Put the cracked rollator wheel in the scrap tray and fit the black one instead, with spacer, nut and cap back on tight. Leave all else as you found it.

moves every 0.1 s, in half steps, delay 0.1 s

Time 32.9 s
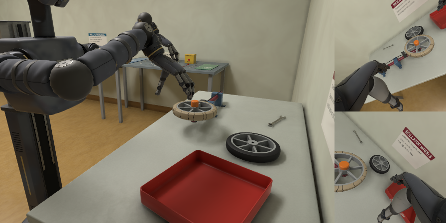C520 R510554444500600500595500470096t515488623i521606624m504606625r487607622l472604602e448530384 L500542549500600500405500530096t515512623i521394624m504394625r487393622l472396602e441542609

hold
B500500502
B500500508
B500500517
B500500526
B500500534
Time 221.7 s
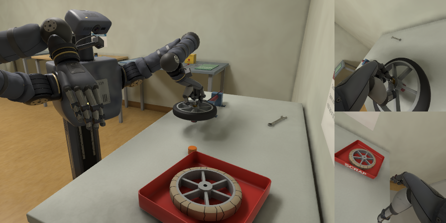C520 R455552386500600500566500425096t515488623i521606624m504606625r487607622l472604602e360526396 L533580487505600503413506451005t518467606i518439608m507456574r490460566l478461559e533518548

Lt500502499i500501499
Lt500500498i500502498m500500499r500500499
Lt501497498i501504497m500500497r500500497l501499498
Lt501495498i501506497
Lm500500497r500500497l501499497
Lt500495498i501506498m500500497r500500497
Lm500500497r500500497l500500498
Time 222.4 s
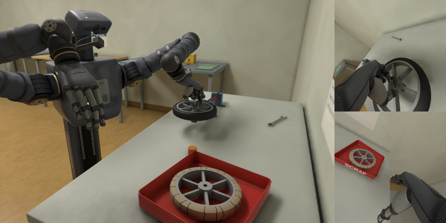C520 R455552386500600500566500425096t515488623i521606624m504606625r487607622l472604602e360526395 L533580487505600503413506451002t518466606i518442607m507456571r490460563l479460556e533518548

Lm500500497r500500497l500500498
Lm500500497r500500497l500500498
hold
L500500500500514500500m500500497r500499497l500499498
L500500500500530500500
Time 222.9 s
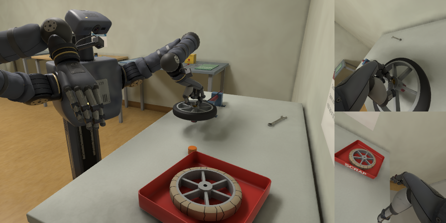C520 R455553386500600500566500425096t515488623i521606624m504606625r487607622l472604602e360526395 L533580487505600503411505455002t518466606i519442608m507456566r490460558l479459553e533519549

L500500500498556500500
L502500500500580500500m500499498r500499499l500499499e502530582
L502500500500596500500
L500500500500602500500
L500500500500602500500r499499499
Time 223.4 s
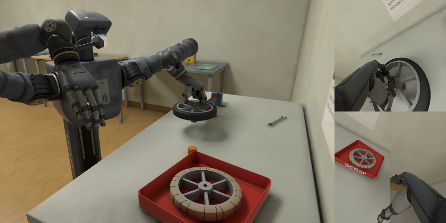C520 R455552386500600500566500425096t515488623i521606624m504606625r487607622l472604602e360526395 L534580487505600499404505528002t517466606i519442608m507455563r490458556l478458551e533531571

L500500498500600500500e481584597
L498500498500598500500
L498500498498594500500
L498500498498592500500
L498500498500590500500
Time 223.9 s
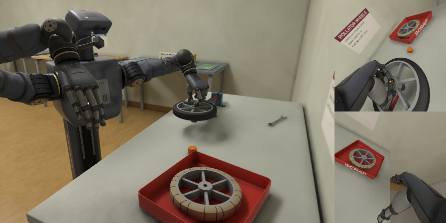C520 R455552386500600500566500425096t515488623i521606624m504606625r487607622l472604602e360526395 L534580486502600495464505593002t517466606i519442608m507455563r490458556l478458551e529549590

L498500498500588500500
L498500500500588500500
L498500500500592500500
L496502500500598500500
L496500500500602500500
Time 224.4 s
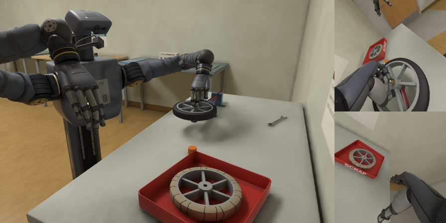C520 R455553386500600500566500425096t515488623i521606624m504606625r487607622l472604602e360526396 L534580485498600496540505592002t517465606i519442608m507455563r490458556l478458551e531548586

L496500500500604500500e530462417
L496500500498606500500
L496500500498606500500
L496500500500606500500e519478401
L496500502500602498500e508470410
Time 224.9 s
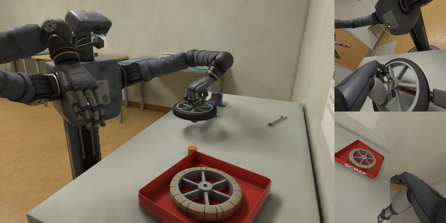C520 R455552386500600500566500425096t515488623i521606624m504606625r487607622l472604602e360526396 L533580485494600499598506516002t517466606i519442608m507455563r490458556l478458551e539540563

L496502502500594498500
L496500502500572498500e501486442
L498500502500548500500t501496498
L498500502500526498500t500498499i500502499
Lt499500500i500499500
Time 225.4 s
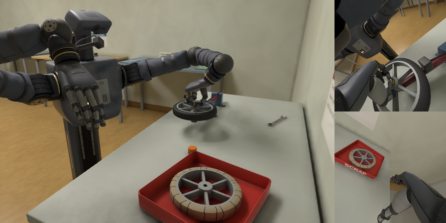C520 R455553386500600500566500425096t515488623i521606624m504606625r487607622l472604602e360525395 L533580485495600502587506451002t518466606i519443608m507455563r490458556l478458551e540535545

Lt499502500i500498500
Lt500504501i500497500
Lt500504500i500496500
L500500502500500500500
Lt500502499
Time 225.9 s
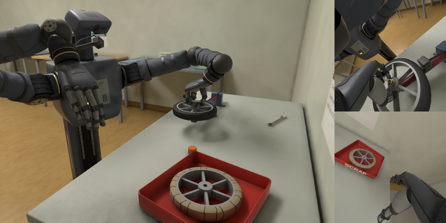C520 R455552386500600500566500425096t515488623i521606624m504606625r487607622l472604602e360525395 L533580485495600502586505449009t517470607i519438608m507455563r490458556l478458551e540535544

Lt500499500i499499500m500501504r500500503l501502502
Li499499500m500501506l501502503
L500500500m500500506r500501503l501503503
Lm500500506r500502506l501502503
hold
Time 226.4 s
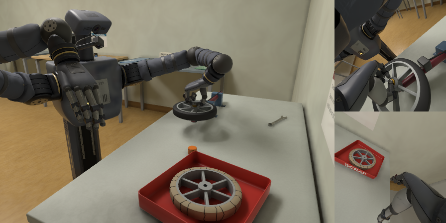C520 R455552386500600500566500425096t515488623i521606624m504606625r487607622l472604602e360525395 L533580486495600502586505449009t517470606i518436608m507456569r490459560l479461554e540535544

Lr500501503
L500500500500488500500r500500501l500500501
L500500500500472500500
L502500502500446500500l500499501e498502540
L502500502500422500500
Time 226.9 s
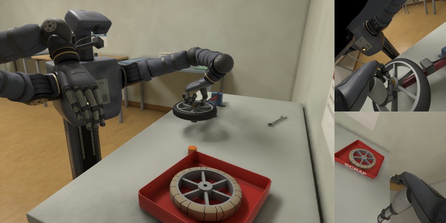C520 R455553386500600500566500425096t515488623i521606624m504606625r487607622l472604602e360526396 L533580485495600502595505470008t517469606i518436608m507456572r490460564l479461557e540535548

L500500504500406500500l500499501
L500500504500398500500e487518596
L500500504500396500500
L500500502498394500500
L500500502498394500500e467532597
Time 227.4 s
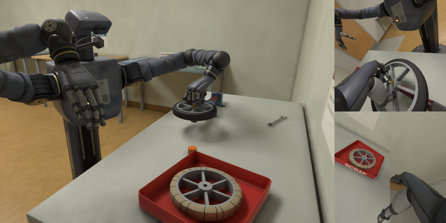C520 R455552386500600500566500425096t515488623i521606624m504606625r487607622l472604602e361526396 L533580486496600498585504552008t517469606i518436608m507456572r490460564l478460558e537540568

L500500502498396500500
L498500502498400500500
L498498502498406500500m500500501r500500501l501500501
L498498500500410500500
L500500500500410500500m500500501r500500502
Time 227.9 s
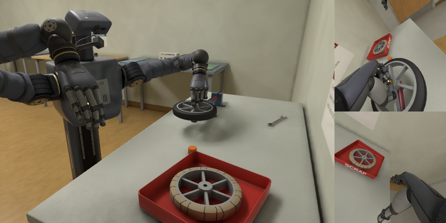C520 R455552386500600500566500425096t515488623i521606624m504606625r487607622l472604602e360526396 L533580486500600495508505600008t517470606i518436608m507456573r490460565l479461558e529549589

L500500500500410500500m499500501r500500501l500500501
L500500500500410500500e509472482
L500500500500408500500m500500501
L502500500500404500500
L502500500500398500500
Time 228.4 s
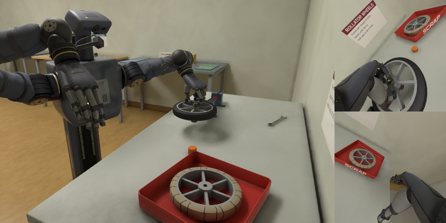C520 R455552386500600500566500425096t515488623i521606624m504606625r487607622l472604602e360526396 L533580487504600497429505570009t517470606i518436608m506457574r490460566l479461559e530545586

L500500500500394500500i500501499
L498500498500394500500e511412384
L500500498500400500500
L500500500500406500500e495446400
L500500500500426502500e490458425
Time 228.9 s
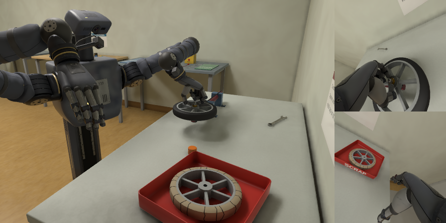C520 R455553386500600500566500425096t515488623i521606624m504606625r487607622l472604602e361526395 L533580487506600500402506482008t517470606i518436607m506457574r490460566l479461559e534525559

L500500500502450502500t500498500i500502500e486464453
L500500500500474500500t500495500i500504501
L500500500500492500500i500504501
Li500505500
Lt500502499i500501499
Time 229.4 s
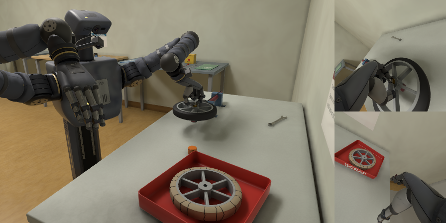C520 R455552386500600500566500425096t515488623i521606624m504606625r487607622l472604602e360526396 L533580487505600502413505451004t517467607i518440608m506457574r490460566l479461559e532517548

L500500500500500500500t501499498i501502498m500500499
L500500500t501496497i501504497m500500497r500500497l500500498
Lt501494497i501506497l501500497
Lm500500497r500500497
Li501506498m500500497r500500497l501499498
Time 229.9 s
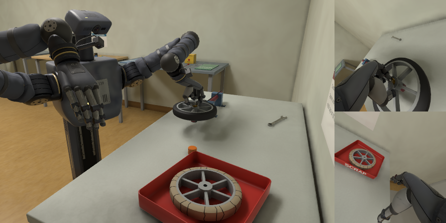C520 R455552386500600500566500425096t515488623i521606624m504606625r487607622l472604602e360526396 L533580487505600503413505451002t518466605i518442607m507456571r490460563l479461557e532517548

Lm500500497l501500498
L500500500500510500500t500495499m500500497r500500497l500500498
L500500500500522500500m500500497l500500498
L500500500500542500500m500500497r500499497l500500498
L502502500500564500500e501520562
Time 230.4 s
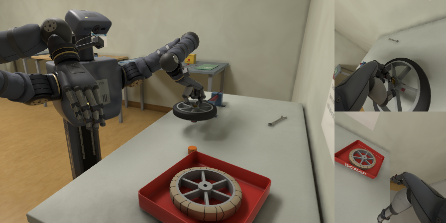C520 R455552386500600500566500425096t515488623i521606624m504606625r487607622l472604602e360526396 L533580487505600502408505462002t518465606i518442608m507456567r490460559l479460554e532518550

L502502500500580500500m500500497r500499498l500499498
L502500500500588500500
L502500500500586500500
L500500500500580500500m500499499r500499499l500499499e490564584
L500500498500560500500
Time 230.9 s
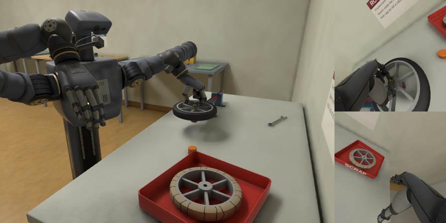C520 R455552386500600500566500425096t515488623i521606624m504606625r487607622l472604602e360526396 L534580487504600498407505537002t517465606i518442608m507456563r490459557l478459552e533530572

L500500498498540498500
L500502500500520500500r499499499
L498502500500506500500
hold
hold
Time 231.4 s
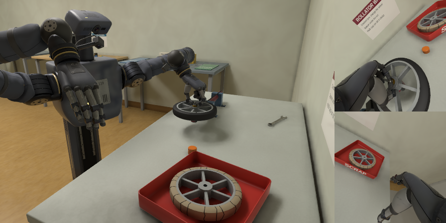C520 R455552386500600500566500425096t515488623i521606624m504606625r487607622l472604602e360526396 L534580486504600497420506559002t518466606i518441608m507455563r490458556l478458551e531539582

Lt500497498i501504498
Lt500499500i500501500
Lt500501500i500499500
Lt500503501i500497500
Lt500505501i500497499
Lt500505501i499495500m500500502r500501502l500501501
Lt499505500m500501506r501503503l500500503
Lt500502500r500502506l501502505
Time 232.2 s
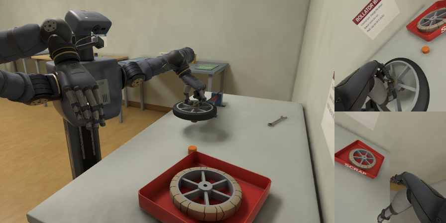C520 R455552386500600500566500425096t515488623i521606624m504606625r487607622l472604602e360526396 L534580486504600497420505559009t518470607i518437608m507455563r490458556l478458551e531539582

L502496500m500500506r500501504l501501503
L500486500t500499500m500500506r500500503l501502503
L500470500t499505500i499494500r500500502l500501504
L504450500500502500500r500500502
L516440503500504500500m500500501r500500502
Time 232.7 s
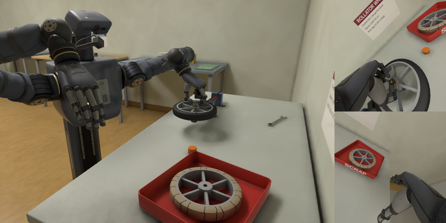C520 R455552386500600500566500425096t515488623i521606624m504606625r487607622l472604602e360526396 L534577486504600497420505559013t517473607i517433608m507456573r490460562l479461557e531538582

L538446508500504500500r500500502
L563464513500504500500r500500502
L587492518500504500500e495522520
L599514521500504500500l501500500e495526520
L601526521500506500500
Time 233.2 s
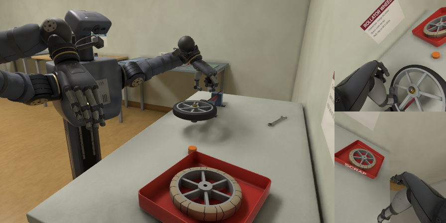C520 R455552386500600500566500425096t515488623i521606624m504606625r487607622l472604602e360526396 L548566489504600497422505562019t517477607i517429608m507456574r490460565l478461559e530539584

L599532519
L599534519500504498500
L599536521500504498500
L597538521500504498500
L597538519498504498500
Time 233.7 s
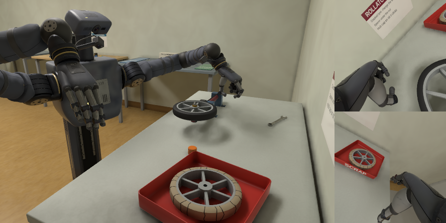C520 R455552386500600500566500425096t515488623i521606624m504606625r487607622l472604602e360526396 L576575494503600497425505566020t517477607i517429608m507456574r490460566l479461559e530545586

L597538517498506500500
L597538519500506500500
L597538519500504498500
L597538519500504498500
L597538517498504498500
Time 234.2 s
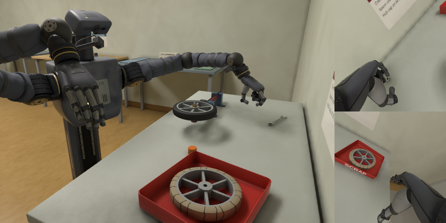C520 R455552386500600500566500425096t515488623i521606624m504606625r487607622l472604602e360526396 L603586499503600497428504570020t517477607i517429608m507456574r490460566l479461559e534545580

L595538515498504498500
L589536514500504500500
L578530512500504500500
L556522507500504498500
L534514504
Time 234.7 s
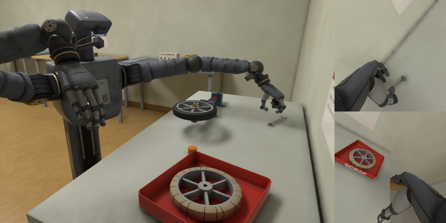C520 R455552386500600500566500425096t515488623i521606624m504606625r487607622l472604602e360526396 L630596504503600496431505573020t517477607i517429608m507456574r490460566l479461559e542549556

L516506501
L504500500
hold
Lt500499499i500502499
Lt501496499i501504499m500500499r500499499l500500499
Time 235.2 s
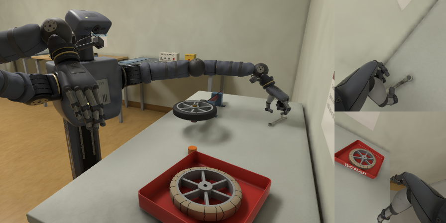C520 R455552386500600500566500425096t515488623i521606624m504606625r487607622l472604602e360526396 L633597505504600496432505573020t517477607i517429608m507456574r490460566l479461559e542550552

Lt500499500i500501500m500500501r500500501l500500501
Lr500500501
Li500499500l500500501
hold
hold
L494504494
